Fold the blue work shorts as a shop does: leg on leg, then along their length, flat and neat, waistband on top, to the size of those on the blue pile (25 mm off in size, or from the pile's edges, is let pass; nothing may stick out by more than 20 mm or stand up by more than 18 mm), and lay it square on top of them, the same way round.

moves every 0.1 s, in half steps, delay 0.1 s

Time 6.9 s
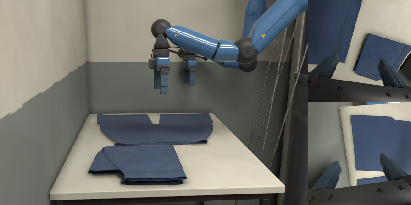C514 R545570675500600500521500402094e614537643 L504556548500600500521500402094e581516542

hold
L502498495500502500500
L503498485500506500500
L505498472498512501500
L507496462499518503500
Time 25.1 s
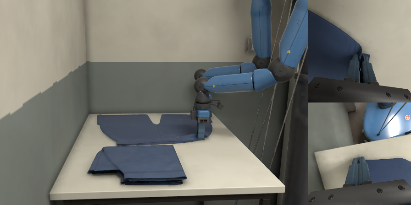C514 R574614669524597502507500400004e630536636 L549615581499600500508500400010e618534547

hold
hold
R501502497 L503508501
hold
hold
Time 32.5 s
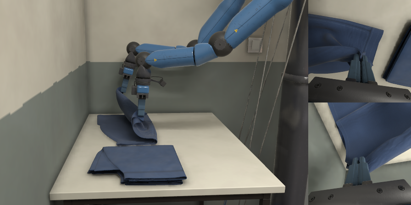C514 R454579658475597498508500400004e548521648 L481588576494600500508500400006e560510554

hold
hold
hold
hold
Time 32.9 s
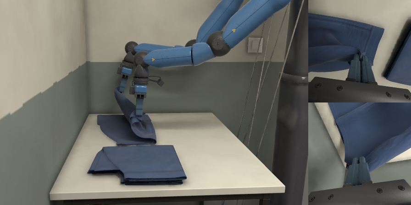C514 R454578658475597498508500400004e548521648 L481587576493600500508500400006e560510554

hold
hold
hold
hold
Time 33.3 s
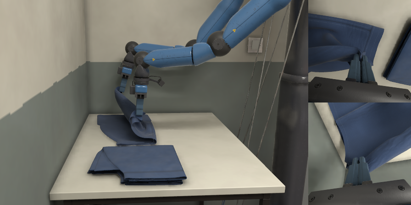C514 R453578658475597498508500400004e548521648 L481587576493600500508500400006e560510554

hold
hold
hold
R500498500e500508500 L500498500e502510499
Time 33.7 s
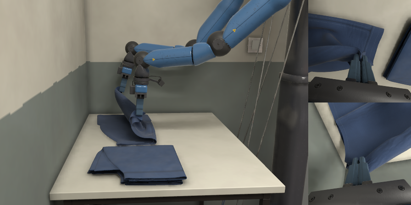C514 R454578658474597498508500400004e548521648 L481587576493600500508500400006e560510554

Re500514500 Le504518498
Re500518500 Le504522498
Re498520501 Le504524498
Re498524501 Le504530498
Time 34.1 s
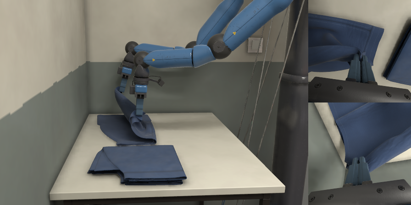C514 R454578658475597498508500400004e548523648 L481587576493600500508500400006e560514554

Re498528501 Le504534498
Re496530500 Le504536498
Re496532500 L500498500e504538498
Re494534501 Le502538499
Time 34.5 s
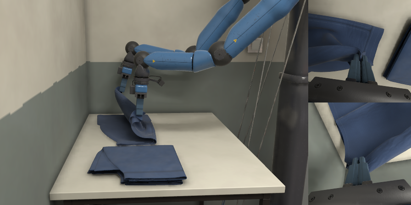C514 R454578658474597498508500400004e547529648 L481587576493600500508500400006e562521553

R500496500e494534501 Le500540500
Re492534502 Le500540500
Re492534502 Le498538501
Re491534500 Le498538501
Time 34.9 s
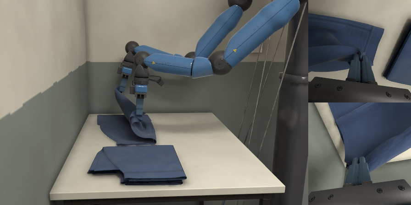C514 R454578658474597498508500400004e546539648 L481587576493600500508500400006e562532553

Re489534501 Le496538502
Re489534501 Le496538500
Re489532501 Le494536501
Re489530501 Le494534501
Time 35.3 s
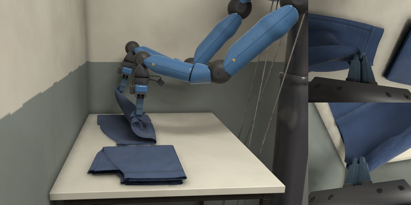C514 R454578658474597498508500400004e544545649 L481587576493600500508500400006e561538553

Re488530502 Le494534501
Re488530502 Le492534502
R500500500e488530502 Le492532502
Re488528502 Le492532502
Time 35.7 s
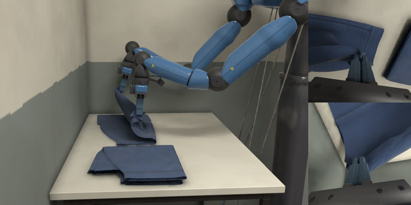C514 R454578658474597498508500400004e541553649 L481587576493600500508500400006e560548554

Re488526502 Le492528502
Re489520501 Le494524501
Re491516500 L502500499e494518501
Re494514501 Le496514500
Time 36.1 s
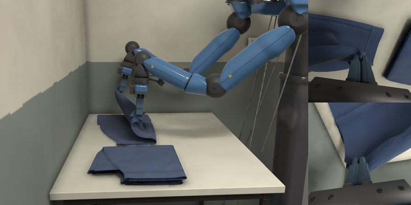C514 R453578658474597498508500400004e539557649 L481587576493600500508500400006e558552554

Re494512501 L500500500e496512500
R500500500 L500500500e496508502
Le498506501
hold
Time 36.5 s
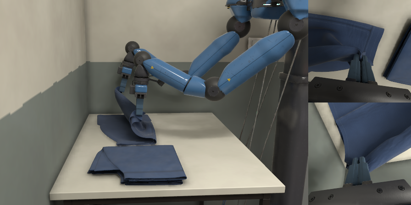C514 R454578658475597498508500400004e538560650 L481587576493600500508500400006e557555555

hold
hold
hold
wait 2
R500506500 L500504500
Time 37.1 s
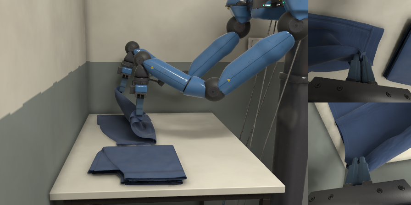C514 R454578658475597498508500400004e538560650 L481587576493600500508500400006e557555555

R500512500499500498500 L500508500
R498516501501500497500 L500512500501500497500
R496520500501500497500 L499514498
R493528499500500496500 L497518499499500498500
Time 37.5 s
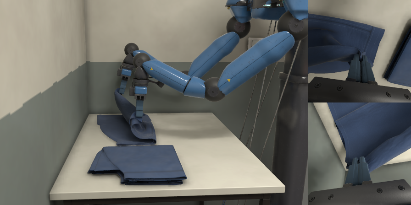C514 R453581658476597498508500400004e538560650 L481589576495600500508500400006e557555554

R490534499502500495500 L497524499500500496500
R488536499502500495500 L496524500
R488536499501502493500 L495524498501500497500
R487536500501502493500 L495526498500500496500
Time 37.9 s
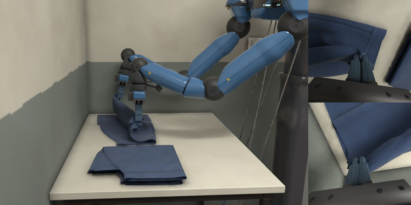C514 R451589658481598499508500400004e537559649 L480595576497600500508500400006e557555554

R484536500500500496500 L492526498500500496500
R483534498500500496500 L490524499500500496500
R481532499502500495500 L490524499500500496500
R478530498502500495500 L490524499500500496500
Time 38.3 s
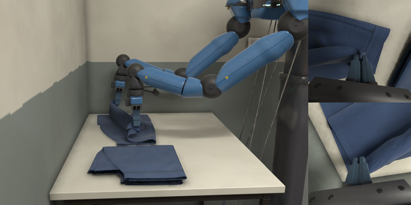C514 R446598658486599499508500400004e532555649 L478601576501600500508500400006e554551554

R477530499500500496500 L490522499500500496500
R474528498500500496500 L490520499500500496500
R476524497502500495500 L487518498503500496500
R478518498 L490516499501500497500
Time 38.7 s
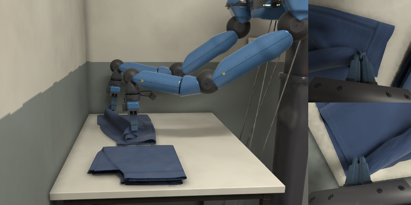C514 R442604657490600499508500400004e528550649 L476606575505600500508500400006e551548555

R481514499501502497500 L492512498501500497500
R487510500 L493508499
R491506500499500498500 L496506500499500498500
R496504500 L500504500
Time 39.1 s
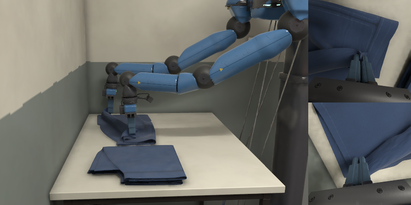C514 R438607657493600499508500400004e521540649 L474608575507600501508500400007e547542555

hold
hold
hold
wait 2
R500496500 L500496500
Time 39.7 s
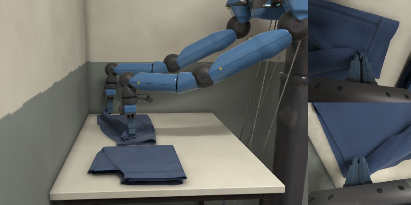C514 R438607657493600499508500400004e521539649 L474609575507600501508500400007e547542555

R500484500e499482498 L500484500e498480501
R501466502e499462498 L500466500e498462501
R501452502e500454500 L502452499e500456500
R503448501e500458500 L504448498e502458499
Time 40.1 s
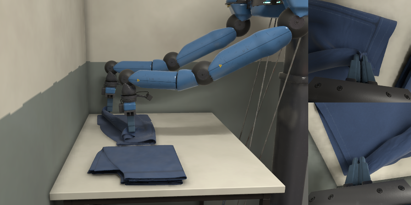C514 R437603657493600499508500400004e521535649 L473605575507600501508500400007e546538555

R500448500e502458499 L502450499e500458500
R500456500e499458498 L500458500e500458500
R500470500e497456499 L500470500e498456501
R500488500 L502486499
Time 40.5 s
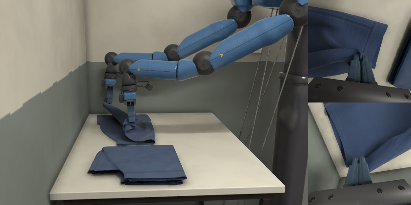C514 R438592657493600499508500400004e521526649 L474594575507600501508500400007e547528555

hold
hold
hold
hold
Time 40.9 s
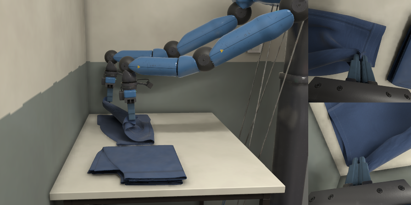C514 R438591657493600499508500400004e521523649 L474592575507600501508500400007e547525555

hold
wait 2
R501498502
R505494502 L502498499
R510488501501500502500 L507494501
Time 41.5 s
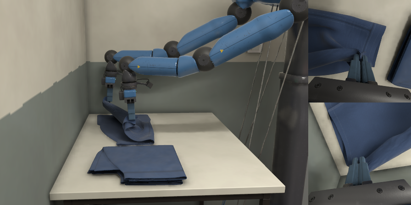C514 R438591657493600499508500400004e521523649 L474592575507600501508500400007e547525555

R517482502500500504500 L512492501499500503500
R522478504500502504500 L514490501
R529474503501502506500 L519488501499500503500
R533468503499500507500 L521486500500500504500
